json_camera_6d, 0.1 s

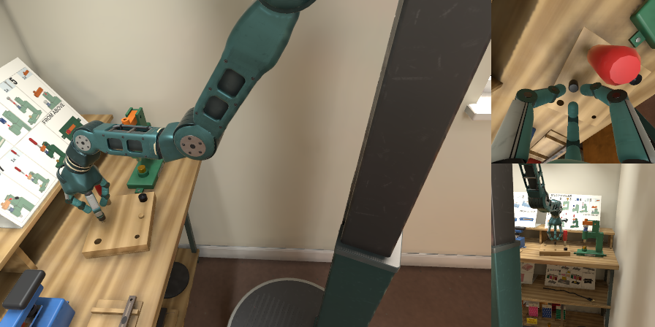R -412 123 857, 4 76 65, 99 -9 5, 28, tips 0 -22 152, 19 11 152, -19 11 153. Base. Camera 1543, -4 -76 -65
{"arm": {"position": [-0.412, 0.123, 0.857], "rotation": [-0.102, -0.640, 0.762, 0.994, -0.093, 0.054], "gripper": 0.028, "thumb": [0.000, -0.022, 0.152], "index": [0.019, 0.011, 0.152], "middle": [-0.019, 0.011, 0.153]}, "base": [0.000, 0.000, 0.000]}

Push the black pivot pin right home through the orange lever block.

{"arm": {"position": [-0.412, 0.126, 0.860], "rotation": [-0.101, -0.640, 0.762, 0.994, -0.093, 0.054], "gripper": 0.028, "thumb": [0.000, -0.022, 0.152], "index": [0.019, 0.011, 0.152], "middle": [-0.019, 0.011, 0.152]}, "base": [0.000, 0.000, 0.000]}
